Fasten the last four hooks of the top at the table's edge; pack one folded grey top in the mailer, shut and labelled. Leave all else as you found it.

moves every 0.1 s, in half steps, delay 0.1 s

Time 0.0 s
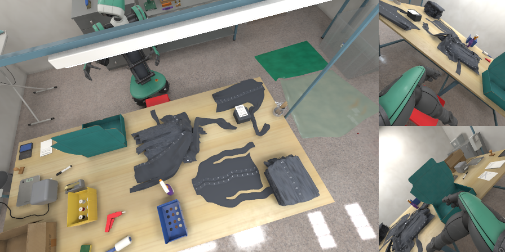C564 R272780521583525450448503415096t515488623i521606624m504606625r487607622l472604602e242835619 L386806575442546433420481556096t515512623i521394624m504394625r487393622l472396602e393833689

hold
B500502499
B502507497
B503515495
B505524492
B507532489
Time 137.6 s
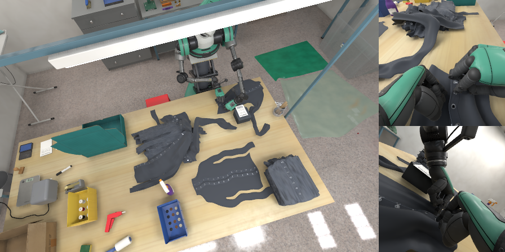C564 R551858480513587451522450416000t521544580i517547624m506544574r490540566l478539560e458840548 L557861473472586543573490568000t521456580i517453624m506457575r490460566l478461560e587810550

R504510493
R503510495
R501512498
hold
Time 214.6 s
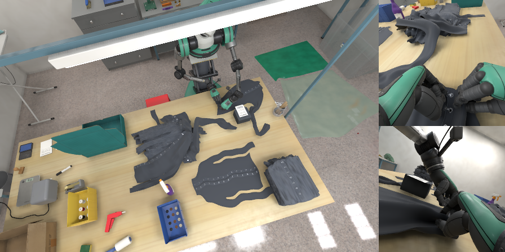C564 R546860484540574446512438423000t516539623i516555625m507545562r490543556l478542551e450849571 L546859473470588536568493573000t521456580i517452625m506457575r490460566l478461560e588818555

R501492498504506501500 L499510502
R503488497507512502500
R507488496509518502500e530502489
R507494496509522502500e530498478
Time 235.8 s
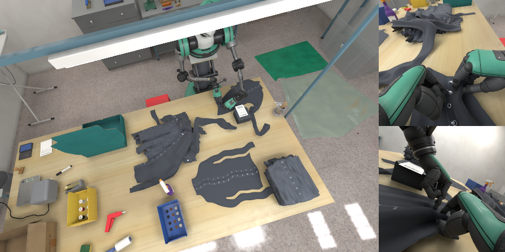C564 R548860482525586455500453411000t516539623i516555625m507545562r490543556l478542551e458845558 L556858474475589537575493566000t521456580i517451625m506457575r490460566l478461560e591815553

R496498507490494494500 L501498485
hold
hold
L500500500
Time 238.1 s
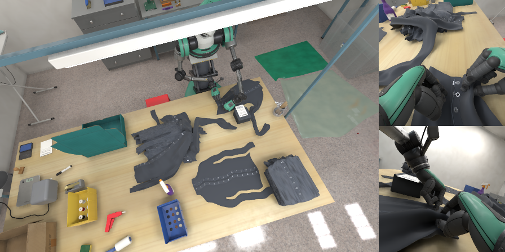C564 R547858485537575445495443418000t516539623i516555625m507545562r490543556l478542551e452847563 L554861472474588539575493566000t521456580i517454624m506457575r490460566l478461560e586810549

hold
Li499496501
hold
R500500500496504499500 L501500504
R500498502490508494500 L501494504
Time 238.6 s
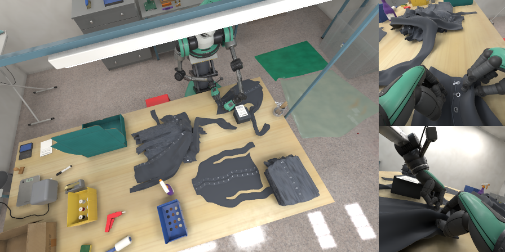C564 R547858485538574445494442419000t516539623i516555625m507545562r490543556l478542551e451847564 L554861472474588539575493566000t521456580i518453624m506457575r490460566l478461560e586811550

R501500504485512491500 L501496506
R501498504482512492500 L499504506
R502498500482514494500 L499510504
R505498495486520493500 Li500501500
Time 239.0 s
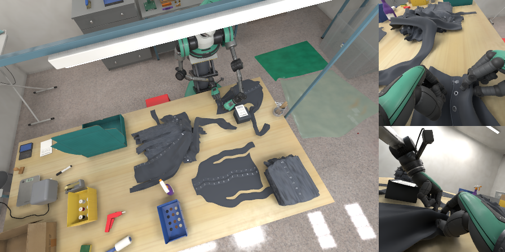C564 R547858485537566434486434426000t516539623i516555625m507545562r490543556l478542551e453848566 L554861473474588539575493566000t521456580i517451625m506457575r490460566l478461560e587812551

R508502490491520496500
R510502489497516503500 Li500501499
R508504490503510512500 Li500501499
R504506493511502518500 Li500502499
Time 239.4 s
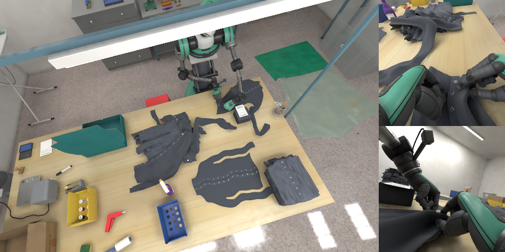C564 R548858483530562427477431432000t515540623i516555625m507545562r490543556l478542551e460849567 L554861473474588539575493566000t521456580i517453624m506457575r490460566l478461560e587812550

R502506493517496520500e505494486
R502502493523492517500 Li500502499
R501500494528492514500 Li500502499
R501502496530492513500 Li500503499
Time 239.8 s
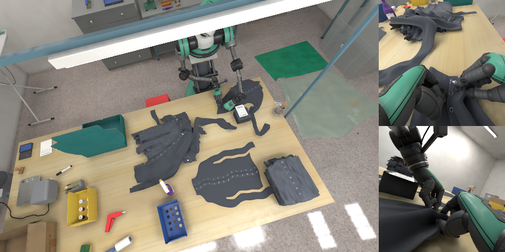C564 R548859482522574436487438423000t516539623i516555625m507545562r490543556l478542551e462848565 L554861473474588539575493566000t521456580i518456622m506457575r490460566l478461560e587812551

R501500496530492511500e509494479 Li500503499
R503500495530492511500e506488464
R501500498523494511500e501486463 Li500502499
hold
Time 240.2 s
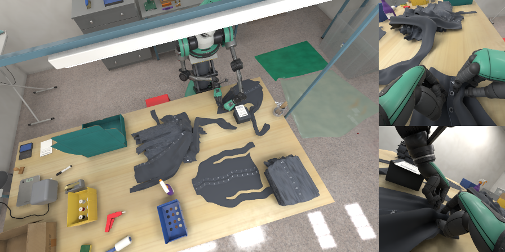C564 R548860482519587454495454411000t516539623i516555625m507545562r490543556l478542551e464847562 L554862473474588539575493566000t521456580i518459621m506457575r490460566l478461560e587812551

hold
hold
hold
R500502498509500502500e501494487
R501502496515498504500
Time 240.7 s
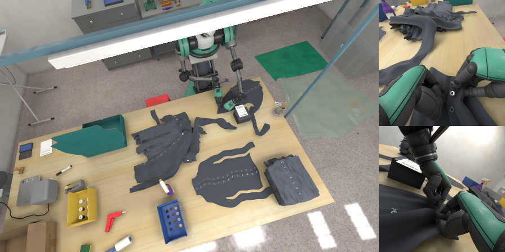C564 R548860482518588457497456410000t516539623i516555625m507545562r490543556l478542551e464846559 L554862473474588539575493566000t521456580i519460621m506457575r490460566l478461560e587812551

R501500496518496506500e503486470
R501502498518494506500
R501500498518496508500e506486474
R501502498520496507500 Li500501500
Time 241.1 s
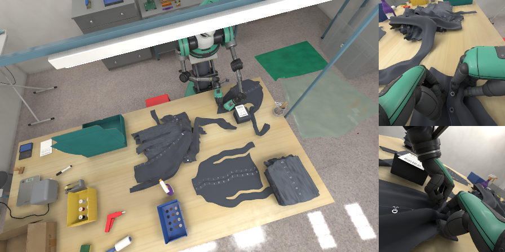C564 R548860482515594468500468405000t516539623i516555625m507545562r490543556l478542551e464844554 L554862473475588539575493566000t521456580i519460621m506457575r490460566l478461560e587812551

R503502497520496507500
R501502498518496506500e509486477
R501502498511498503500
hold
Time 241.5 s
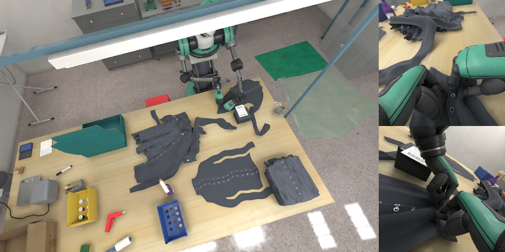C564 R549860481512597480504480402000t515539623i516555625m507545562r490543556l478542551e467841550 L554862473474588539575493566000t521456580i519460621m506457575r490460566l478461560e587812551

R500502500 Li500500499
hold
Li500498501
hold
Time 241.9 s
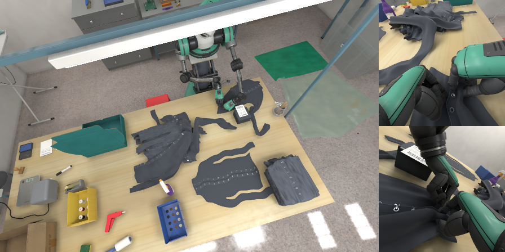C564 R549860481512598481504481402000t515539623i516555625m507545562r490543556l478542551e467840549 L554862473475588539575493566000t521456580i519460621m506457575r490460566l478461560e587812551

R498500500494500501500
R498496500490500500500
R496496499491500504500
R495498495498500507500 Li499498500
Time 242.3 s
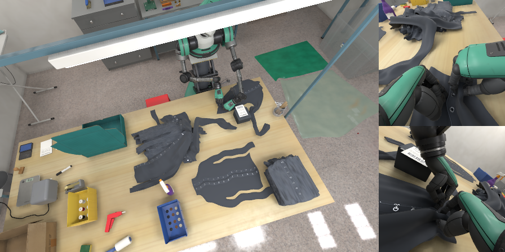C564 R548860481511597477504477403000t515539623i516555625m507545562r490543556l478542551e466841549 L554862473474588539575493566000t521456580i519459622m506457575r490460566l478461560e587812551

R497502495504500509500
R501504496509500510500 L500500500i499497501
L502492500i499498501
L502486500i500499501
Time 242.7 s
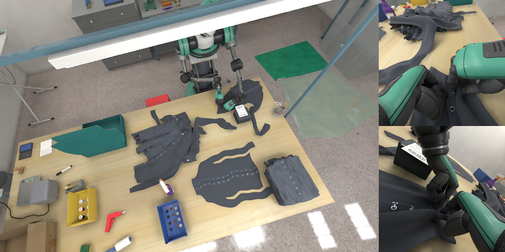C564 R548860481505598480506480402000t515539623i516555625m507545562r490543556l478542551e468840548 L554861473475588539575493566000t521456580i518458622m506457575r490460566l478461560e587812551

R498502500502500500500 L503480497i500501500
L503482497i499497502
L503488497i499496502
L502496500i499496502
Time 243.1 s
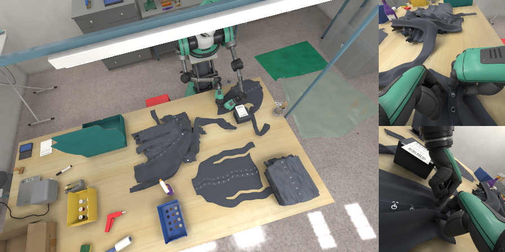C564 R548860481505598481506481402000t515539623i516555625m507545562r490543556l478542551e468839548 L555858472475589539575493566000t521456580i518457623m506457575r490460566l478461560e587811550

hold
hold
R500502500
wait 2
L498508492
L497516488
L496518491
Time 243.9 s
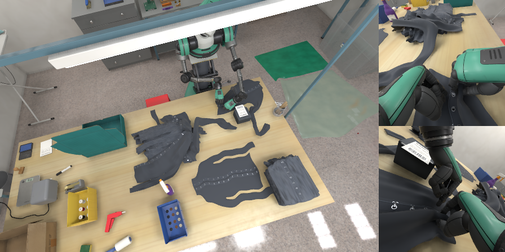C564 R548860481505598481506481402000t515539623i516555625m507545562r490543556l478542551e468839548 L555858472474588539575493566000t521456580i517453624m506457575r490460566l478461560e587810550

L499516496
R500498500498502500500 L500510500
R500496498496504501500 Li500498501
R503498495496508501500
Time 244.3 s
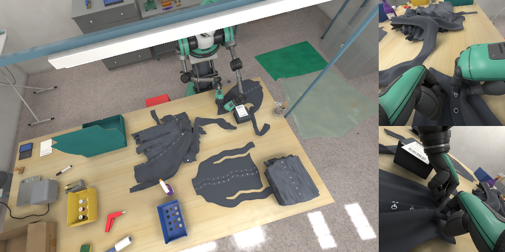C564 R548860481505598481505481402000t515539623i516555625m507545562r490543556l478542551e468839548 L555861471474588539575493566000t521456580i518454624m506457575r490460566l478461560e584808548

R504498493496512499500 Li499497501
R504498493498516499500 Li499497501
R502498493498516500500 Li499496501
hold
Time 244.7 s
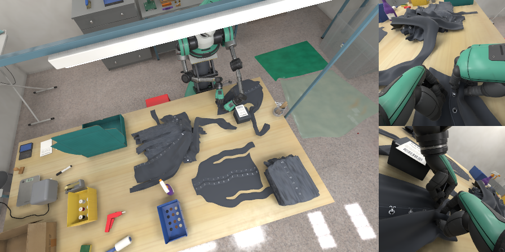C564 R548860480504598478499478402000t515539623i516555625m507545562r490543556l478542551e471839548 L555861471474588539575493566000t521456580i518454624m506457575r490460566l478461560e584808548

hold
R500500498
hold
Li499495502
hold
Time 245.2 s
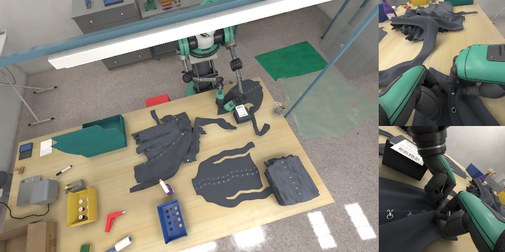C564 R548860479502597477494478403000t515539623i516555625m507545562r490543556l478542551e473839548 L555861471474588539575493566000t521456580i518454624m506457575r490460566l478461560e585808548

Li499494502
R500502498
hold
R500502498 Li499494502
hold
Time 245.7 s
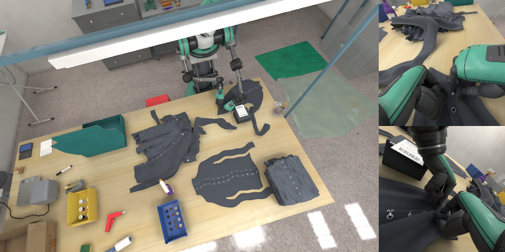C564 R548860479502597477494478403000t515539623i516555625m507545562r490543556l478542551e473839548 L555861471474588539575493566000t521456580i517453624m506457575r490460566l478461560e585808548

hold
R499500502488502493500
R499498504476502485500
R498498507469500481500
R498496507469500481500e461514516
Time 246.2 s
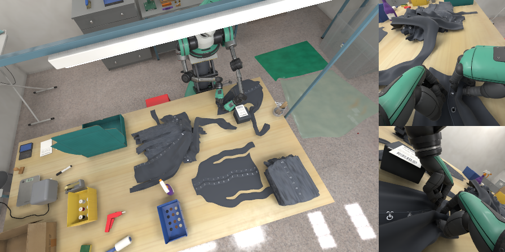C564 R548860479506595470492470405000t515540623i516555625m507545562r490543556l478542551e470840550 L555861471474588539575493566000t521456580i517453624m506457575r490460566l478461560e585808548

R498498509469502481500 Li499494502
R500498508469502481500
R500500508471504480500
R499498506471506480500 Li498493502
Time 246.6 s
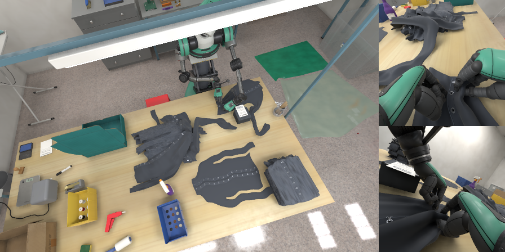C564 R548859480517585450487452413000t515540623i516555625m507545562r490543556l478542551e463843553 L555861471474588539575493566000t521456580i517453624m506457575r490460566l478461560e585808548

R499500506471510480500
R497500505471510480500
R499500504471510480500
R499500504471508484500
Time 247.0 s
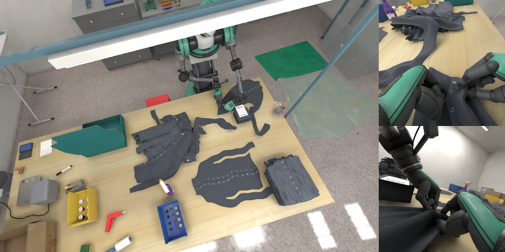C564 R548858480525568431473436428000t515540623i516555625m507545562r490543556l478542551e462845557 L555861471474588539575493566000t521456580i517452625m506457575r490460566l478461560e585808548

R501500504481504490500
R500500500493502496500
R500500498
hold
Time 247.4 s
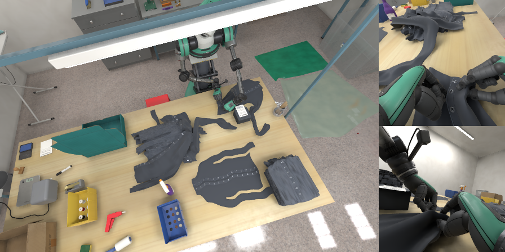C564 R548857481527558423467431436000t515540623i516555625m507545562r490543556l478542551e462846559 L555861471474588539575493566000t521456580i517452625m506457575r490460566l478461560e585808548

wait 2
R501502498504498507500
R501506496510496516500e497496488
R501506496513496521500
R501508496513496521500
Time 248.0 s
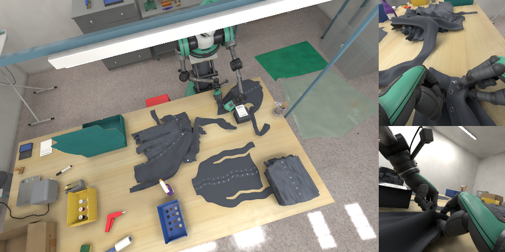C564 R549858481525562425471431433000t515540623i516555625m507545562r490543556l478542551e462845558 L555861471474588539575493566000t521456580i517452625m506457575r490460566l478461560e585808548

R503504495516494517500
R503502495520494514500
R501500496521496511500
R501500496523496509500
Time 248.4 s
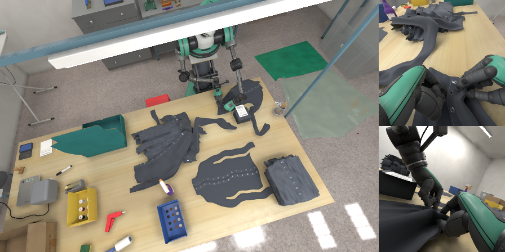C564 R549859480520571433481435426000t515540623i516555625m507545562r490543556l478542551e462845556 L555861471474588539575493566000t521456580i517452625m506457575r490460566l478461560e585808548

R501500494523496509500
R501502494523496509500
R501502496523496509500
R501500496523496509500 Li499494501
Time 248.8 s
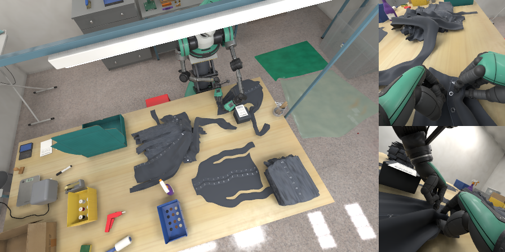C564 R549860480516582445487446417000t515540623i516555625m507545562r490543556l478542551e464844555 L555861471474588539575493566000t521456580i517452625m506457575r490460566l478461560e585808548

hold
R500500498507500502500
Li499494502
hold
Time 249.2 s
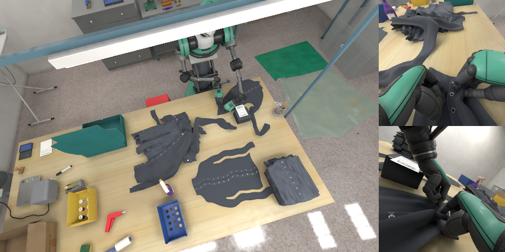C564 R549860480513589456491457410000t515540623i516555625m507545562r490543556l478542551e466843554 L555861471474588539575493566000t521456580i517451624m506457575r490460566l478461560e585808548

Li499496501
R500502498502500501500 Li500499500
R501502496510500506500e505492488 Li500501500
R501500494516500508500
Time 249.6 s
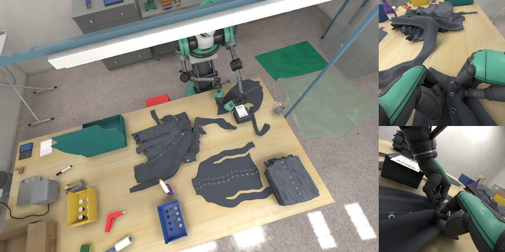C564 R549860480513589457491458410000t515540623i516555625m507545562r490543556l478542551e466843554 L555861471474589539575493566000t521456580i517451624m506457575r490460566l478461560e585808548

R501500494519498510500 Li500503499
R501502494518498508500 Li501506498
R502500491518500508500 Li501506497
R502502493518500508500 Li501506498
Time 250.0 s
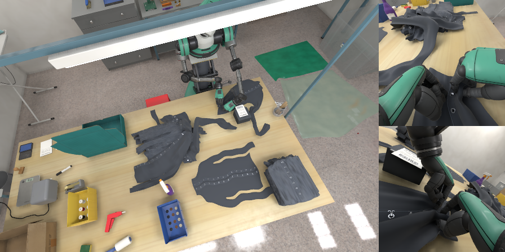C564 R549860479508595468494469405000t515540623i516555625m507545562r490543556l478542551e469841551 L555861471474588539575493566000t521456580i518456623m506457575r490460566l478461560e584808548

R501502494517500510500 Li501504498
R501502496514500507500
R500502498507500504500
R500502498
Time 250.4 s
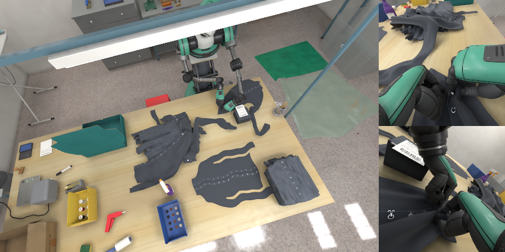C564 R549860478503598479495479402000t515540623i516555625m507545562r490543556l478542551e473839549 L555862471475588539575493566000t521456580i519460621m506457575r490460566l478461560e585808548

hold
hold
L503496497
L504492493
L506490490
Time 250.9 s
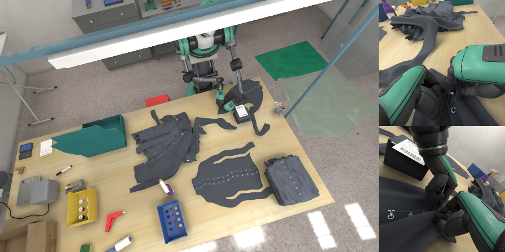C564 R549860478503598479495479402000t515539623i516555625m507545562r490543556l478542551e474839548 L555862471475588539575493566000t521456580i519460621m506457575r490460566l478461560e585808548

L506492492i498495503
Li498492504
hold
hold
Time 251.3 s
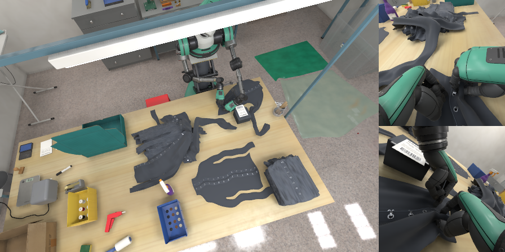C564 R549860478503598479495479402000t515540623i516555625m507545562r490543556l478542551e474839548 L556860469474588539575493566000t521456580i518455624m506457575r490460566l478461560e583804546

L508492506496500499500
L516484515491500498500
L523486525491500496500
L520494530491500498500
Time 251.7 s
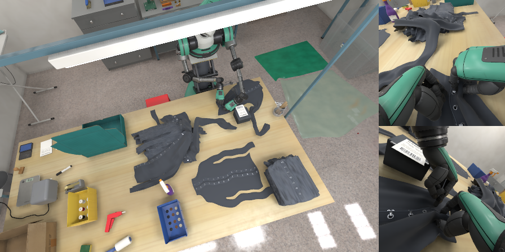C564 R549860478503598479495479402000t515540623i516555625m507545562r490543556l478542551e474839548 L557859470475589537575493566000t521456580i517453624m506457575r490460566l478461560e587809549

L515504527494500499500e538534536
L511508520496500499500e527522524
L508510508
L503512503
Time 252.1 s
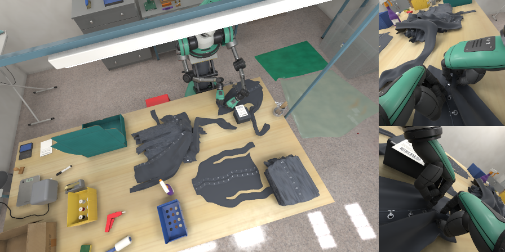C564 R549860478503598479495479402000t515540623i516555625m507545562r490543556l478542551e474839548 L560858475476592532575496566000t521456580i517453624m506457575r490460566l478461560e595817557

L500508500
hold
Li500499500
L500500500
